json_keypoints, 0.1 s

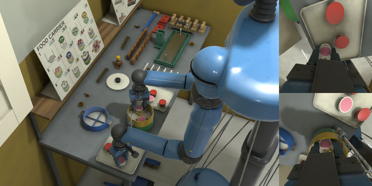R 490 -13 908, 0 0 -100, -73 -69 0, 45. L 409 268 854, 0 1 -100, -28 -96 -1, 39. Base. Camera -142 965 2315, 36 -56 -74, -84 -54 0
{"right": {"points": [490.0, -13.4, 1027.9, 513.5, 9.2, 907.9, 466.2, -35.6, 907.9]}, "left": {"points": [409.3, 267.2, 974.1, 401.0, 239.9, 853.8, 417.8, 296.5, 854.3]}, "base": [0.0, 0.0, 0.000]}

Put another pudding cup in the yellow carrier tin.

{"right": {"points": [490.3, -13.3, 1037.1, 513.7, 9.2, 917.1, 466.4, -35.5, 917.1]}, "left": {"points": [409.4, 267.3, 983.3, 401.8, 241.8, 863.1, 417.4, 294.7, 863.6]}, "base": [0.0, 0.1, 0.000]}
